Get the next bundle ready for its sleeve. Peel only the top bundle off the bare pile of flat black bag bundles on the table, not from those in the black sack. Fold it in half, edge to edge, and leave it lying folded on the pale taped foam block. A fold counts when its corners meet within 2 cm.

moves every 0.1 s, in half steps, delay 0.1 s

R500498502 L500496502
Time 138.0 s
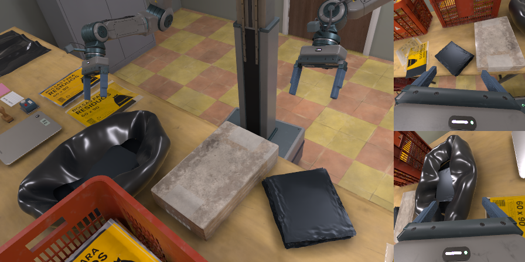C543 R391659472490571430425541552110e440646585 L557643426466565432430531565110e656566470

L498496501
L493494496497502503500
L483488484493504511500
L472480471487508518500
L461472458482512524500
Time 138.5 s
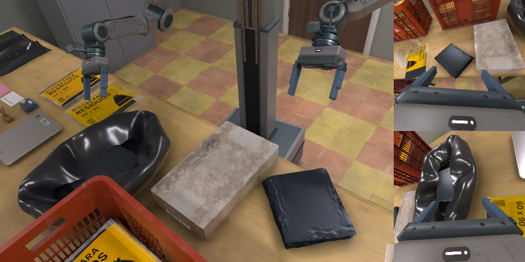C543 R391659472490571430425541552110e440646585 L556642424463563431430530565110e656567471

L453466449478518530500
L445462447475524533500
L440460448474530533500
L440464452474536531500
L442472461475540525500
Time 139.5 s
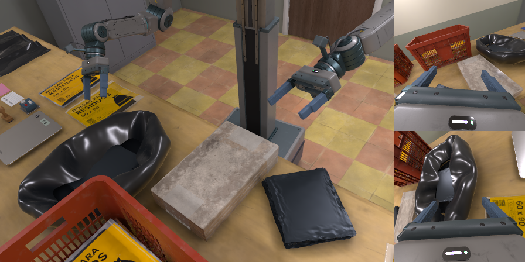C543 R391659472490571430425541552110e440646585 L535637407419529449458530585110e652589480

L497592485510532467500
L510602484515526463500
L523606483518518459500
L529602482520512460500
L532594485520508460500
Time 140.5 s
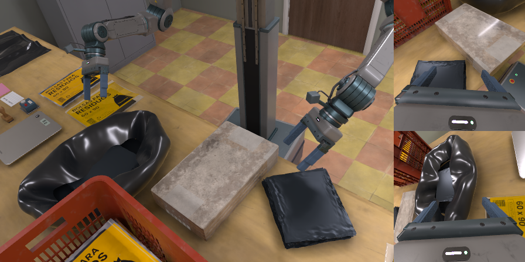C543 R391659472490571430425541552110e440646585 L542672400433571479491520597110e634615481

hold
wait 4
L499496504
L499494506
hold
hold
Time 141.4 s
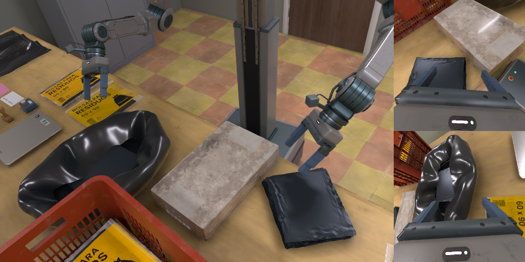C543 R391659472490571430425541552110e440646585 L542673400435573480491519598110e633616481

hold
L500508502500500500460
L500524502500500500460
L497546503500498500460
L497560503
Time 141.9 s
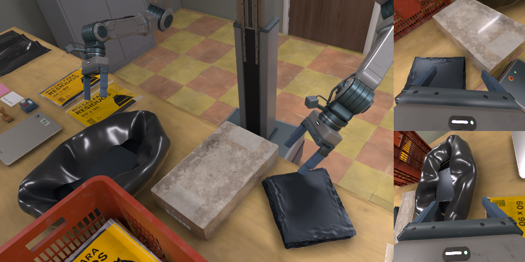C543 R391659472490571430425541552110e440646585 L542676400435573480491519598110e632617481

L497562503500498500460
L499556504500500500460
L500542502500500500476
L500528502
hold
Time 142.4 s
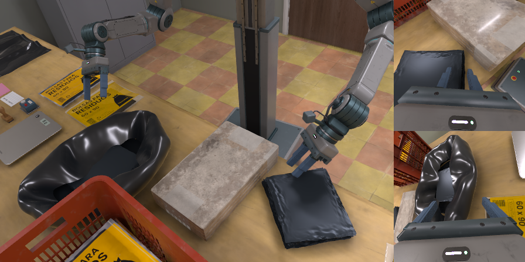C543 R391659472490571430425541552110e440646585 L542687400435573480491519598038e625625485

hold
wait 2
L500500502
L500506502
L500510502
L500512502
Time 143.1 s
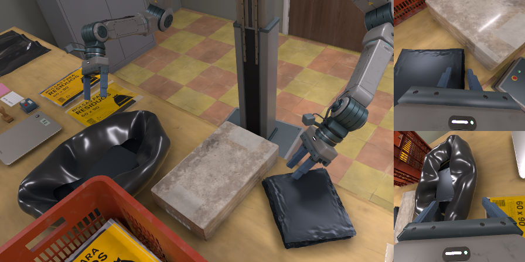C543 R391659472490571430425541552110e440646585 L542689400435573480490519598038e624626486

L501512502
L500498502
hold
hold
hold
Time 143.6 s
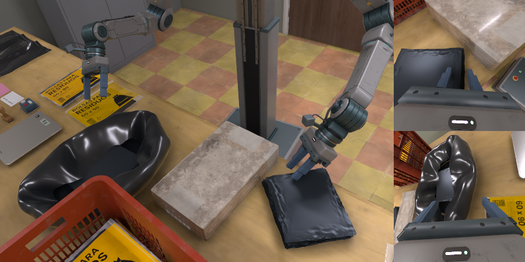C543 R391659472490571430425541552110e440646585 L542690400435573479490519598038e623627486

L501498502
hold
L501498502500500500489
L500500500
L501500496500500498482
L502498492
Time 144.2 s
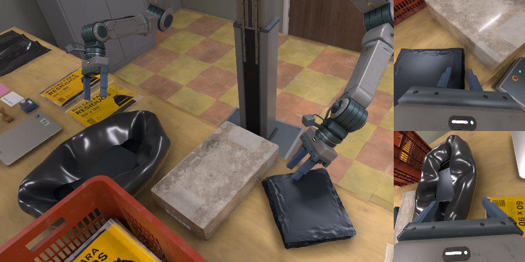C543 R391659472490571430425541552110e440646585 L542690400434573479490519598038e623627486

L502498492500500498490
L502498490
L503500488500500500493
L503500488500498500494
L502500490
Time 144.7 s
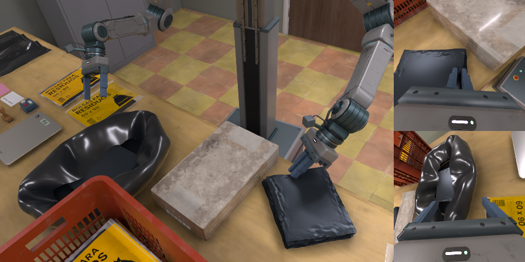C543 R391659472490571430425541552110e440646585 L542689398435573479491520598009e623627484

L501498494
L502494499
L502494500
hold
hold
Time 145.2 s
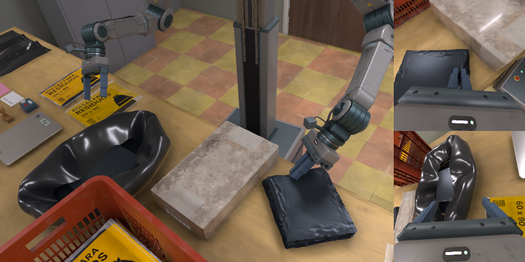C543 R391659472490571430425541552110e440646585 L542689396435573479490520598007e623627484

hold
hold
L501486496504498501500
L502470492509496504500
L502442484517490506500
L502418476522486510500
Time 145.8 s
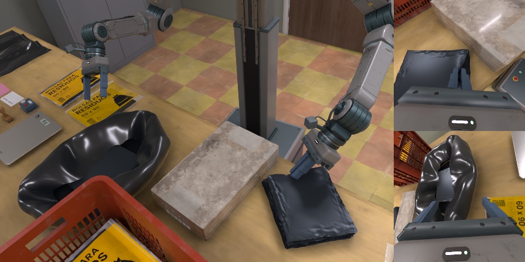C543 R391659472490571430425541552110e440646585 L542687396435573480489517598006e623626482

L497396468528480511500
L492386465534478512500
L474386463536478513500
L454394460534478512490
L428406458533478510500
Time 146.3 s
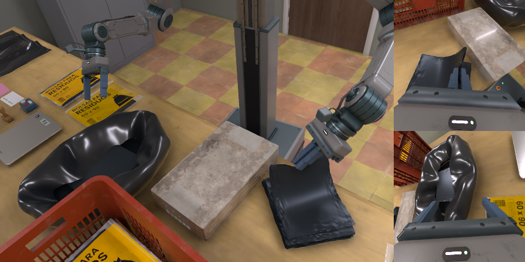C543 R392659472490571430425541552110e440646585 L541668389431571486476496597006e628617472

L409418457533478510500
L395424458533480508500
L391428457533480508500
L389428457533480508500
L391428459533478508500
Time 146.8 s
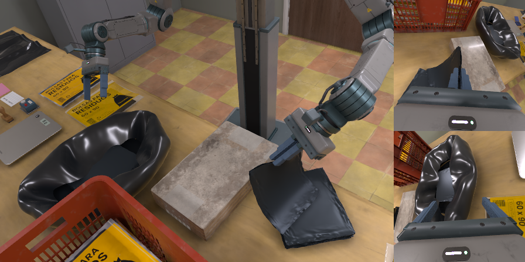C543 R391659472490571430425541552110e440646585 L523651379428569492463471588006e610623460

L391430465533480508500
L393436476533480510500
L397450502534484512500
L404466530533488516500
L412486565534494521500
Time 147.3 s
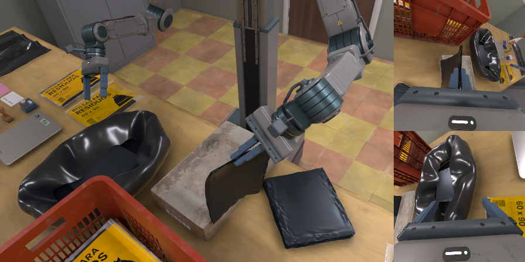C543 R391659472490571430425541552110e440646585 L500638373425566499454449572006e585626450

L419502589536498523500
L426520599537500525500
L436534595539500526500
L444550585539500526500
L451562575537500525500
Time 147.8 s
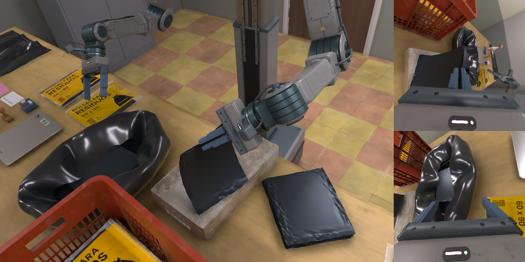C543 R391659472490571430425541552110e440646586 L483640389415552511462426555006e575634458

L458570564535500525500
L464570555531500524500
L470570548528500521500
L473566543523500516500
L483560529518500512500
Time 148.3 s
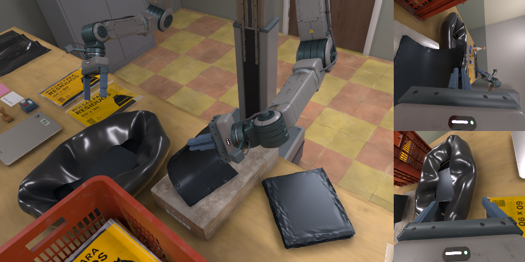C543 R391659472490571430425541552110e440646585 L474654402408532522476409535006e570640468

L495552513514500510500
L512538486
L526524467505500503500
L537512451
L539506448
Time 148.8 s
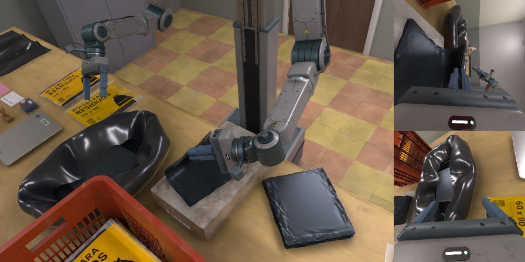C543 R391659472491571430425541552110e440646585 L473665403406524525482405526006e567640469

L534500455
L524498469
L514496483
hold
hold
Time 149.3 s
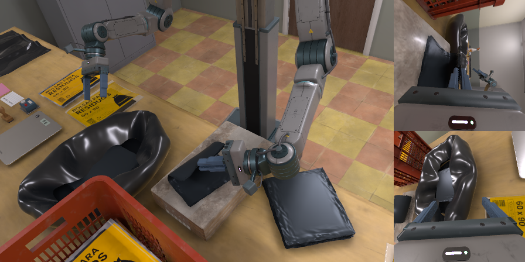C543 R391659472490571430425541552110e440646585 L479666394406524525483405526006e568637462

hold
hold
hold
hold
hold
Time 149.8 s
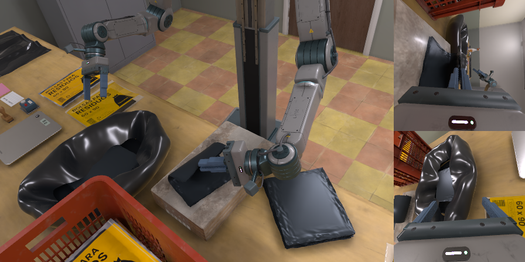C543 R391659472490571430425541552110e440646585 L480666394406524525483405526006e568637462

hold
L500498498497500497500
L503502495491500494500
L505506487481500487500
L507510481474500481500
L508510477466500477500
L508510475463502475500
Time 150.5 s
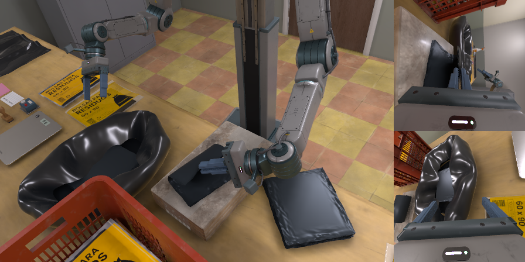C543 R391659472490571430425541552110e440646585 L480667392408531522477409534006e569636461

L511510474462502472500
L511512474462502472500
L509512480460500472500
L506512485459500474500
L504512493461500474500
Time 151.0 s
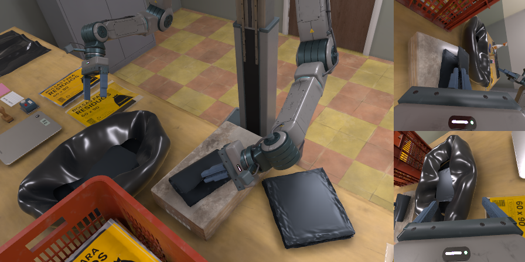C543 R391659472490571430425541552110e440646585 L482670386416553512462427556006e569636461

L503512497461500474500
L502512500461500474500
L502512500461500474500
L502512500464500477500
L502512500470500480500
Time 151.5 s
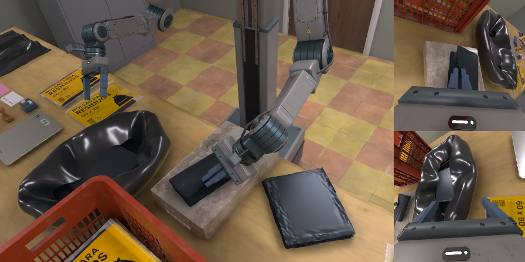C543 R391659472490571430425541552110e440646585 L482673385428569495451453573006e567639467

L502510499479500487500
L502508500486500490500
L502506500
hold
hold
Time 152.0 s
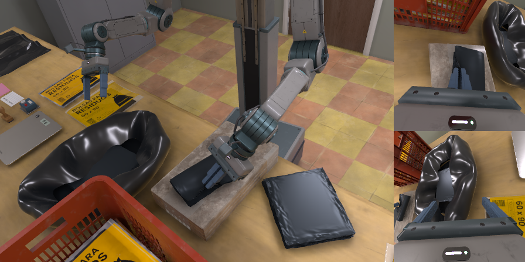C543 R391659472491571430425541552110e440646585 L483676385435574484447470579006e565641471

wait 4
L502498500
hold
hold
L501500502498500500509
L501502502
L501506502
L502510500
L502514500
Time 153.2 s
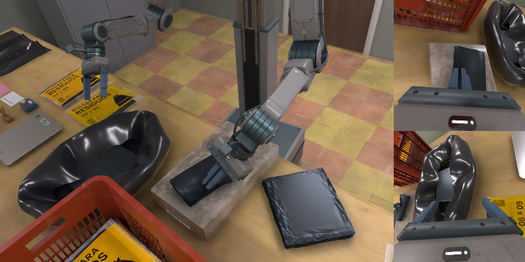C543 R391659472490571430425541552110e440646585 L483676385435574484447470579006e565641471

L501516502500500500509
L501514502
L501510502500500500509
L501508502
hold
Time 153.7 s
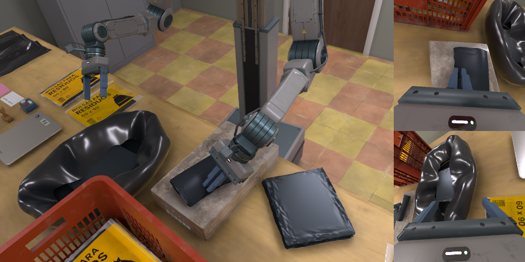C543 R391659472490571430425541552110e440646585 L483679385435574484447470579007e565642472

hold
L501508502500500498510
L501508502500502498518
L502506499495506497500
L503506495491512496500
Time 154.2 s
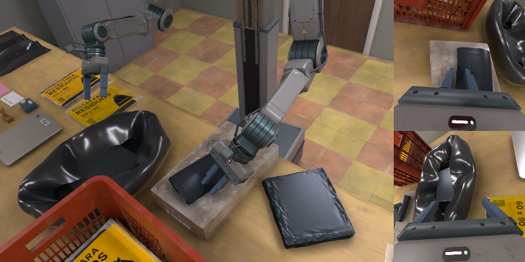C543 R391659472490571430425541552110e440646585 L483679385435574484447471579026e565642472

L504506491485516494500
L507506489485518494500
hold
L506508493493508496500
L505506495
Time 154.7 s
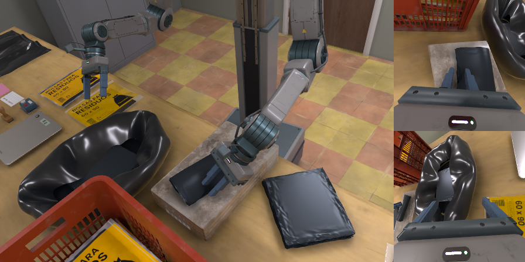C543 R391659472491571430425541552110e440646585 L483679384434574484455478586026e565641470

L505504497
L505500497
L505494497
L505490495
L505486495
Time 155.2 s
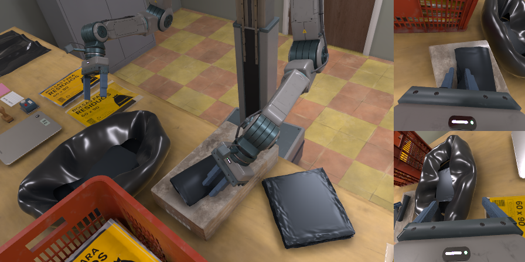C543 R391659472491571430425541552110e440647585 L484679383435574484456480587026e565641470

L505480495
L508472494500498500506
L511458488
L519444482500500500520
L538432480
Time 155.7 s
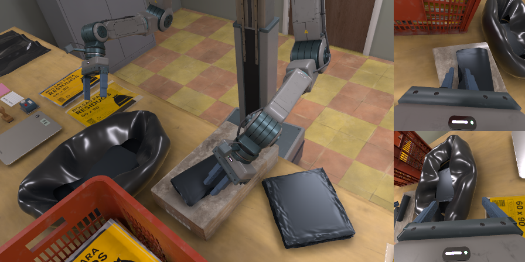C543 R391659472490571430425541552110e440646585 L485675381435574484455480587025e566640468

L561426480500500500529
L583422481
L597420482500500500510
L604420486
L602424488
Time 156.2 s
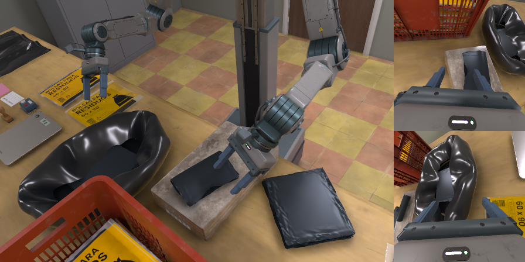C543 R391659472491571430425541552110e440646585 L497660377435575484455480587071e579636462

L585438490
L560452492
L534472496
hold
hold
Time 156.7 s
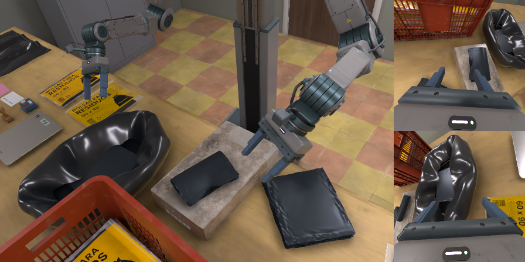C543 R392659472490571430425541552110e440646585 L514648374435575484455480587071e597628457

hold
hold
hold
hold
hold
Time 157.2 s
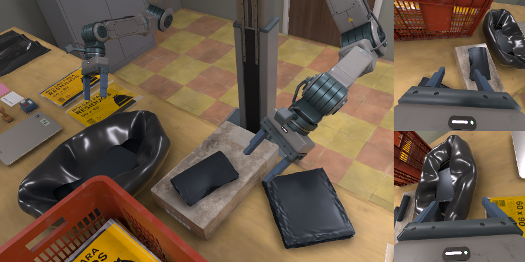C543 R391659472490571430425541552110e440646585 L514648374435575484455480587071e598627457

hold
hold
hold
hold
hold
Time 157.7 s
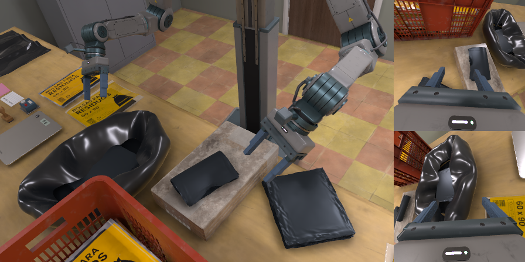C543 R391659472490571430425541552110e440646585 L514648374435575484455480587071e598627457

done
